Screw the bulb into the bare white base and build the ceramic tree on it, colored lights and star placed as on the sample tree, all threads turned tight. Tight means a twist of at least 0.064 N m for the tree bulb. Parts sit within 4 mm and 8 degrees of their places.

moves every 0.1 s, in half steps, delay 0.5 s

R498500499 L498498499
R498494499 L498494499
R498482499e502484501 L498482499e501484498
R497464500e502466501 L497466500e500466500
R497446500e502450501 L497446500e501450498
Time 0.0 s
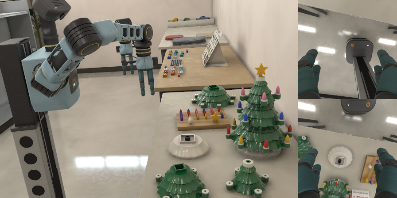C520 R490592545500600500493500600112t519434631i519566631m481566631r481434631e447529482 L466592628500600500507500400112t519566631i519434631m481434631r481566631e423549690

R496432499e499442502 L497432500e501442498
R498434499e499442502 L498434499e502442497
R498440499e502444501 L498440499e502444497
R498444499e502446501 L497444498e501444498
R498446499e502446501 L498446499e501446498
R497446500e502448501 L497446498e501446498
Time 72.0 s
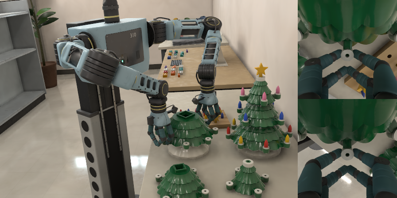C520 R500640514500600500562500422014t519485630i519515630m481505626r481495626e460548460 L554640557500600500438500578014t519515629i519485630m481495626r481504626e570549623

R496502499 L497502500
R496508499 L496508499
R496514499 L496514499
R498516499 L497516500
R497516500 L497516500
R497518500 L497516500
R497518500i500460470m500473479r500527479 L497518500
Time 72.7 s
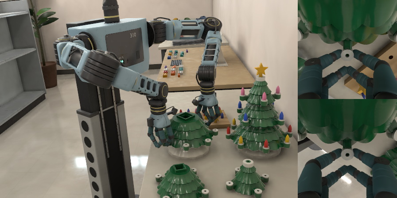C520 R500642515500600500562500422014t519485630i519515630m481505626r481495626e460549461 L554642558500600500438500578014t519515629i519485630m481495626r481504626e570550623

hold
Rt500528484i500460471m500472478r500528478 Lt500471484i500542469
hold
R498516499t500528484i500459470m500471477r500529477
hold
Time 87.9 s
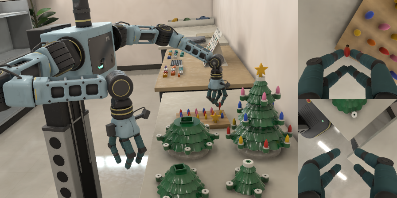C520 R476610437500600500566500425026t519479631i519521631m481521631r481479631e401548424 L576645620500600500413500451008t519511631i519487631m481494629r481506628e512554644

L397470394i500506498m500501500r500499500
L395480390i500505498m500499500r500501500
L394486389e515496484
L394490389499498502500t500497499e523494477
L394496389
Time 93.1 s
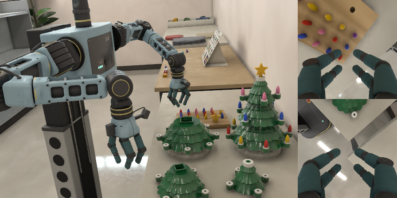C520 R476610437500600500566500425026t519479631i519521631m481521631r481479631e401548424 L527637613500600500413500450022t519519631i519481631m481481631r481519631e483548666

hold
hold
L498514499
L498528499
L498538499
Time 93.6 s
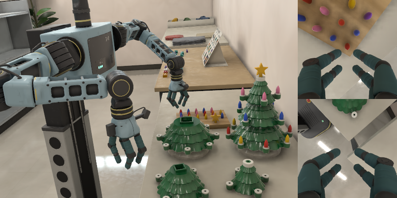C520 R476610437500600500566500425026t519479631i519521631m481521631r481479631e401548424 L526643623500600500413500451022t519519631i519481631m481481631r481519631e479548667

L498538499
L499532502
L497526500
hold
hold
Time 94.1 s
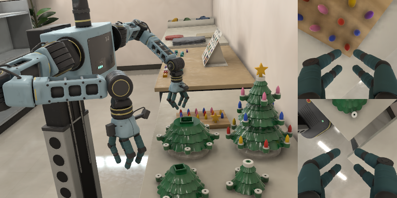C520 R476610437500600500566500425026t519479631i519521631m481521631r481479631e401548424 L526646623500600500413500451022t519519631i519481631m481481631r481519631e480548667

hold
hold
Lt500496500i500505500m500504500r500495500
L500500500500502500500
Lt500496500r500495500
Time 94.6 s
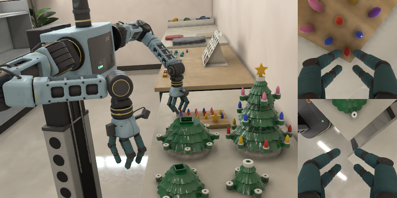C520 R476610437500600500566500425026t519479631i519521631m481521631r481479631e401548424 L526651623500600500413500451022t519519631i519481631m481481631r481519631e484549666

L500498500500500500500t500496500i500505500m500504500r500495500
L499498502t500496500i500505500m500504500r500496500
L499496502500500500500t500498500i500501500
L499488502t500498499i500504498m500502499r500497498
L497478500500500500500t500495497i500510495m500507497r500492496
L497466500t500491496i500515493m500511495r500487494
L498460499
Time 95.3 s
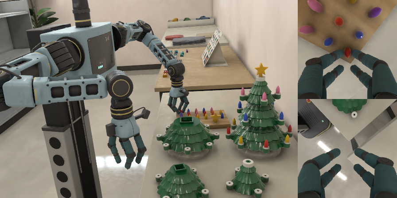C520 R476610437500600500566500425026t519479631i519521631m481521631r481479631e401548424 L526651623500600500413500452012t519514631i519486631m481486631r481513631e484549666

L500468500m500508497
hold
L499492502
hold
hold
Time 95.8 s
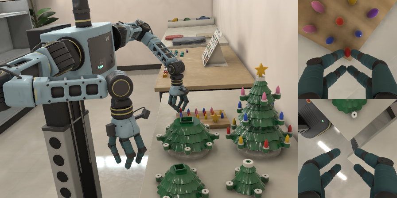C520 R476610437500600500566500425026t519479631i519521631m481521631r481479631e401548424 L526649623500600500413500451009t519513630i519487630m481492629r481506628e482549666

hold
L498478486t500494498i500511496m500504498r500496498
L499456469500498500500t500495498i500508497m500502499r500498499
L499436439t500496499i500507498m500500499r500499500
L499432409t500497499i500506498m500499500r500501500
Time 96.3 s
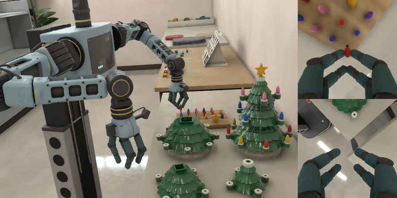C520 R476610437500600500566500425026t519479631i519521631m481521631r481479631e401548424 L527645623500600500413500451009t519513630i519488630m481493629r481505628e480548667

L496442384i500505498
L494454367t500497499m500499500r500501500e590506458
L487466359t500498500i500504499m500499501r500501501e605502445
L478472357r500501501
L468476360m500499501r500501501
L459476363500498500500i500504499
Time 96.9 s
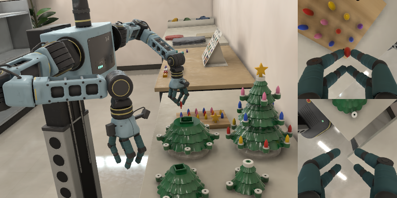C520 R476610437500600500566500425026t519479631i519521631m481521631r481479631e401548424 L527636615500600500413500451010t519513630i519487631m481491629r481506629e482548667

L446478366r500501500
L437482369
L425484374
L417490378e569510377
L409504385m500499500
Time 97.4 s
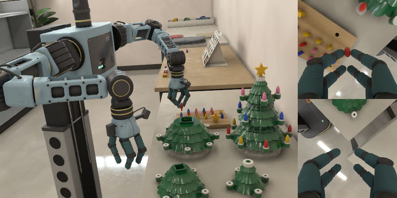C520 R476610437500600500566500425026t519479631i519521631m481521631r481479631e401548424 L524629587500600501413500451010t519514631i519487631m481490630r481507629e501549655

L409520392497498500500i500503499
L418534410
L432542428
L451536452
L469526474
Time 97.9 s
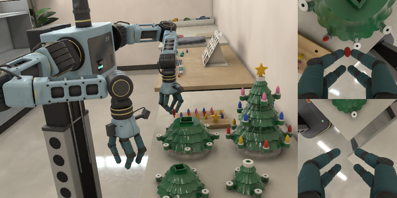C520 R476610437500600500566500425026t519479631i519521631m481521631r481479631e401548424 L513626561500600501414501450010t519513631i519487631m481490630r481508629e519550634

L484516488
hold
L497502500
hold
hold
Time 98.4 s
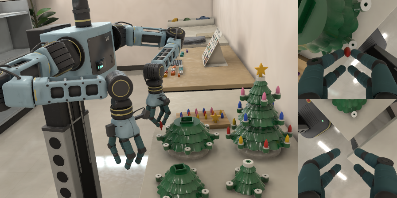C520 R476611437500600500566500425026t519479631i519521631m481521631r481479631e401548424 L498632543500600501414501449010t519513631i519487631m481489630r481508629e525557611

hold
hold
L499500504
hold
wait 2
L499506504t500496498i500505498m500502499r500498499
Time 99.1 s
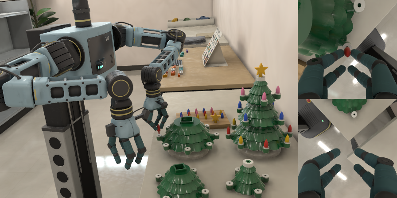C520 R476610437500600500566500425026t519479631i519521631m481521631r481479631e401548424 L496634542500600500414500449010t519513631i519487631m481489630r481508629e525558609

L498512506t500493497i500510496m500507497r500494497
L498520506t500491496i500514494m500511495r500490495
L498524503r500491496
L498526503i500515494
L499522502
L500516503
hold
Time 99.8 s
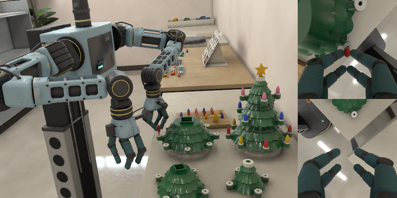C520 R476610437500600500566500425026t519479631i519521631m481521631r481479631e401548424 L496635542500600500414500449009t519512630i519487631m481492629r481506628e525559610

hold
L498500503
hold
hold
L499500502500502500500t500493498i500511496m500506498r500495498
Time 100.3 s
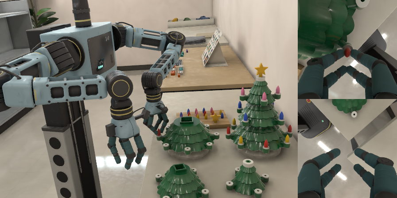C520 R476610437500600500566500425026t519479631i519521631m481521631r481479631e401548424 L496639542500600500414500449008t519512630i519488631m481493628r481505628e525561609

Lt500498499i500504499m500502499r500498499
Lt500501500i500499500m500499500r500501500
L499498502t500503500i500497500m500497500r500503500
L499492502500498500500t500504500i500495500m500496500r500505500
L500478503m500496500r500504500
L502456507500494500500m500495501r500506501
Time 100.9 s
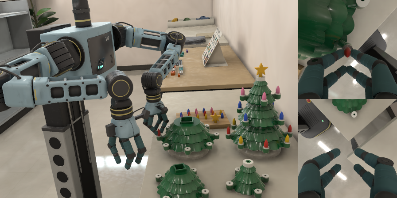C520 R476610437500600500566500425026t519479631i519521631m481521631r481479631e401548424 L496639542500600500414500449008t519512630i519488631m481493628r481505628e525561609

L506436515500486500500t500502501m500495502r500507502
L521434539500462500500i500499500m500495502r500507502
L535444562500436500500m500496501r500506502
L550470586500410500500m500497501
L560492599500394500500
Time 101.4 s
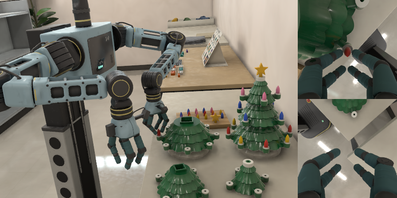C520 R476611437500600500566500425026t519479631i519521631m481521631r481479631e401548424 L496638542500600500414500449017t519517630i519483631m481489629r481509628e525561609

L567510604500386500500e450490618
L571518605501384498500m500499500r500501500
L577524604501382498500m500499500
L578528605503382500500
L579534604502384501500
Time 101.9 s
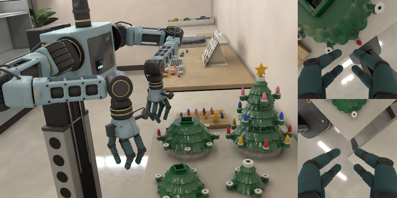C520 R476611437500600500566500425026t519479631i519521631m481521631r481479631e401548424 L501627550500600500432500427021t519519631i519481631m481483631r481517631e523555621

L582538603500386500500
L583542602501388498500
L583544599501394498500
L568546585501410498500
L553542566501432498500
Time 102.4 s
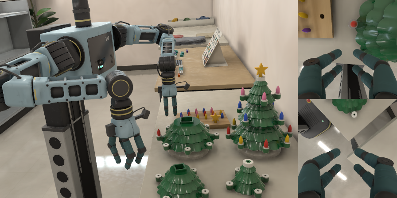C520 R476610437500600500566500425026t519479631i519521631m481521631r481479631e401548424 L515631570500600499505499400021t519519631i519481631m481481631r481519631e512554644

L530530540501458498500
L514516521
hold
hold
hold
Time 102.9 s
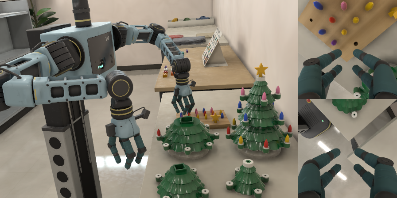C520 R476610437500600500566500425026t519479631i519521631m481521631r481479631e401548424 L531639589499600499572500430021t519519631i519481631m481481631r481519631e502554654

hold
hold
L498498499
hold
L500500497
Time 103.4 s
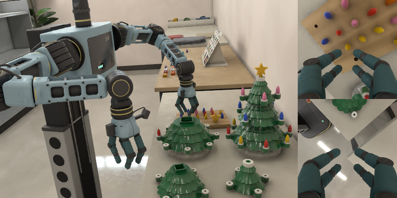C520 R476610437500600500566500425026t519479631i519521631m481521631r481479631e401548424 L535643595500600500583500445021t519519631i519481631m481481631r481519631e501554655

L498500499
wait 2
L498508499
L498518499
L498532499
L500540500e517506485
L498538499e514510485
L500528500e511506489
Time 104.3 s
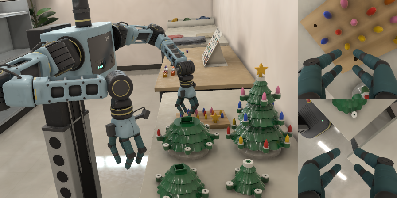C520 R476610437500600500566500425026t519479631i519521631m481521631r481479631e401548424 L535643594500600500583500444021t519519631i519481631m481481631r481519631e502554654

L497516500
L499508502
hold
hold
hold
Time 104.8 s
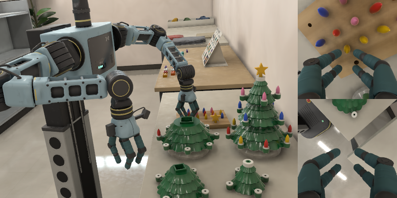C520 R476610437500600500566500425026t519479631i519521631m481521631r481479631e401548424 L535649594500600500583500444021t519519631i519481631m481481631r481519631e504556652

L498500503500502500500t500494500i500505500m500505500r500496500
hold
Lt500494500i500505500m500505500r500496500
L499498502500500500500t500496500i500505500m500505500r500496500
Lt500499499i500501500r500496500
L499496502t500497498i500504498m500502499r500498499
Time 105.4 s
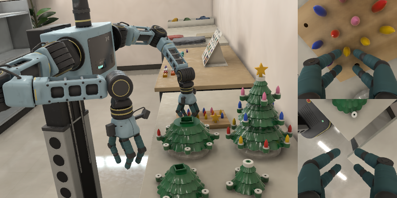C520 R476610437500600500566500425026t519479631i519521631m481521631r481479631e401548424 L535651594500600500583500444021t519519631i519481631m481481631r481519631e504556652

L499488502t500493497i500509496m500506497r500494497
L499478502t500490496i500515494m500511495r500489495
L499466502500498500500t500490496i500516493m500512494r500489495
L497460500m500508496
L497468500
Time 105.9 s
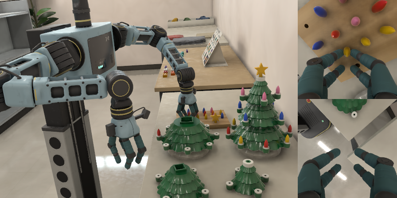C520 R476610437500600500566500425026t519479631i519521631m481521631r481479631e401548424 L535651594500600500583500444011t519513632i519485632m481488631r481513631e504556652

hold
hold
hold
hold
L488478486500508500500t500492497i500514494m500505498r500496498
